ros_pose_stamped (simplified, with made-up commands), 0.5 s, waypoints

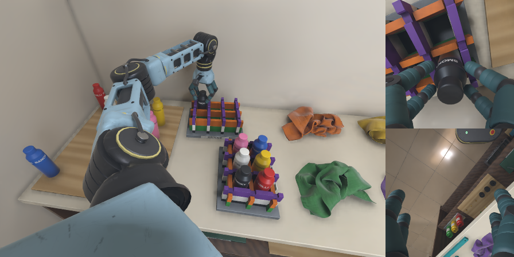R 379 -284 1163, 0 0 -100, 0 100 0, 112, tips 19 -66 131, 19 66 131, -19 66 131, -19 -66 131. L 429 614 1013, 0 0 -100, -60 80 0, 37, tips 19 27 130, 19 -27 131, -19 -27 131, -19 27 131. Base. Head 62 45. Camera 91 73 1454, 33 62 -71, 88 -47 0
right_pose: {position: {x: 0.3788, y: -0.2844, z: 1.1633}, orientation: {x: -0.001, y: -1.000, z: 0.000, w: 0.001}}
right_gripper: {position: 0.1117}
right_thumb: {thumb_x: 0.0186, thumb_y: -0.0658, thumb_z: 0.1312}
right_index: {index_x: 0.0186, index_y: 0.0657, index_z: 0.1312}
right_middle: {middle_x: -0.0186, middle_y: 0.0657, middle_z: 0.1312}
right_ring: {ring_x: -0.0186, ring_y: -0.0657, ring_z: 0.1312}
left_pose: {position: {x: 0.4285, y: 0.6143, z: 1.0126}, orientation: {x: -0.317, y: 0.948, z: 0.001, w: 0.003}}
left_gripper: {position: 0.0372}
left_thumb: {thumb_x: 0.0185, thumb_y: 0.0265, thumb_z: 0.1303}
left_index: {index_x: 0.0186, index_y: -0.0269, index_z: 0.1309}
left_middle: {middle_x: -0.0186, middle_y: -0.0268, middle_z: 0.1308}
left_ring: {ring_x: -0.0186, ring_y: 0.0270, ring_z: 0.1312}
base: {forward: 0.0000, left: 0.0000, turn_left: 0.000}
head: {pan: 1.081, tilt: 0.785}

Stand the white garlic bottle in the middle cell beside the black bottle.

right_pose: {position: {x: 0.3788, y: -0.2846, z: 1.1632}, orientation: {x: -0.001, y: -1.000, z: -0.001, w: 0.001}}
left_pose: {position: {x: 0.4015, y: 0.6264, z: 1.1016}, orientation: {x: -0.278, y: 0.961, z: 0.003, w: 0.000}}
left_gripper: {position: 0.0384}
left_thumb: {thumb_x: 0.0185, thumb_y: 0.0274, thumb_z: 0.1313}
left_index: {index_x: 0.0186, index_y: -0.0268, index_z: 0.1308}
left_middle: {middle_x: -0.0186, middle_y: -0.0274, middle_z: 0.1308}
left_ring: {ring_x: -0.0186, ring_y: 0.0270, ring_z: 0.1315}
base: {forward: 0.0000, left: 0.0002, turn_left: 0.000}
